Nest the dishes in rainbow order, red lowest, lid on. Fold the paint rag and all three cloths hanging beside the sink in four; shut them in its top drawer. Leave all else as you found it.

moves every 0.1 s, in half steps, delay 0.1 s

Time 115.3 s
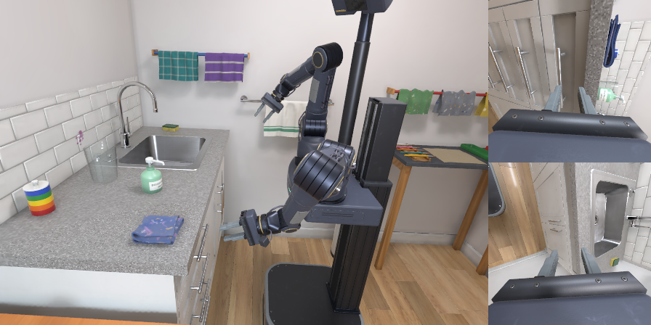C523 R523585601442582503418442504045e581506532 L486649442408537510464407509032e543565390

L518516487505488491500
L508506494502494494500
L502500501501498498500
hold
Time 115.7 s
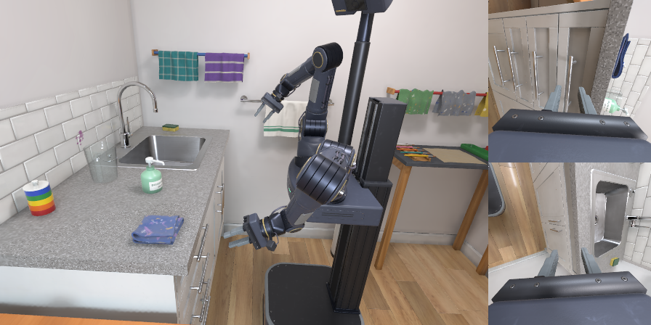C523 R523585601442582503418442504045e581506532 L489652439410543504457410502032e545566389

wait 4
L501498502
hold
hold
L499498502
L495502503
L487506502
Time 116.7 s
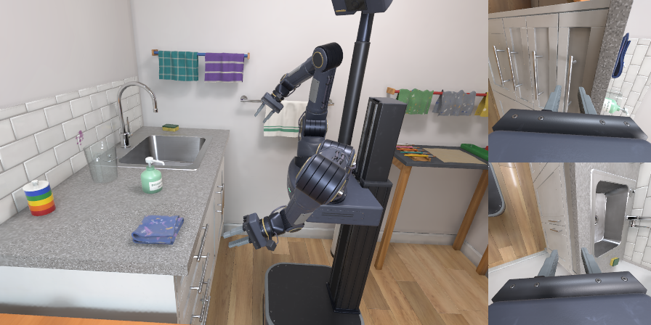C523 R523585601442582503418442504045e581506532 L489652440410542504458409502032e545566389

L477510502
L468514503
L463516504
L462518504
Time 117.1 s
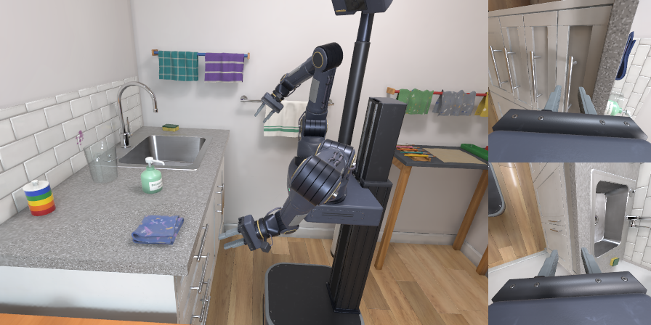C523 R523585601442582503418442504045e581506532 L484655440410542504458409502032e542568390

L462518504
L460518503
L462518504
L462518504
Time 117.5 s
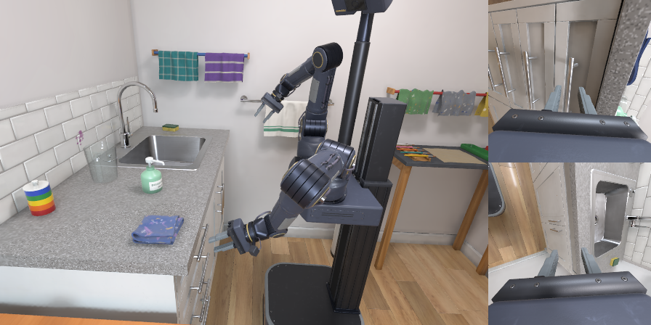C523 R523585601442582503418442504045e581506532 L476658440409542504458409502032e537572392

L462516502
L466514503
L474510503
L483508501
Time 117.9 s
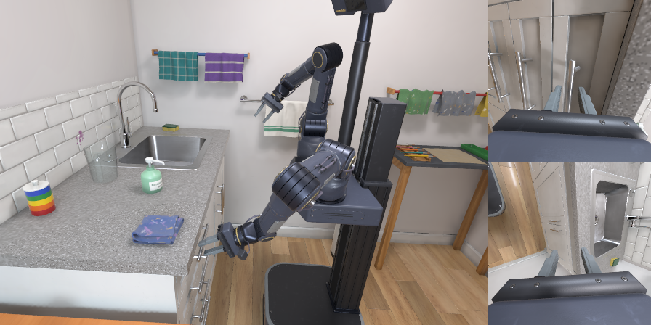C523 R523585601442582503418442504045e581506532 L467663441409542504458409502032e532575394

hold
L499498502
hold
L501498502500500500468
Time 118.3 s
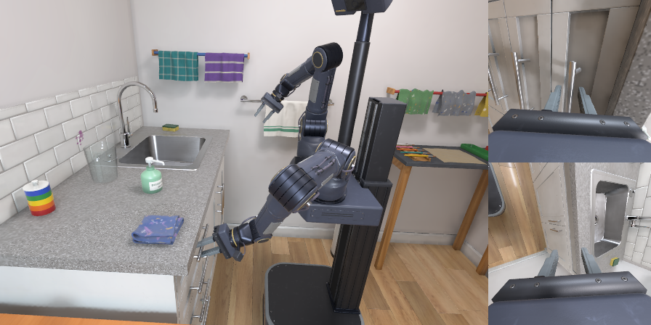C523 R523585601442582503418442504045e581506532 L464664441410542504458409502032e531576395

hold
hold
L502498501
hold
hold
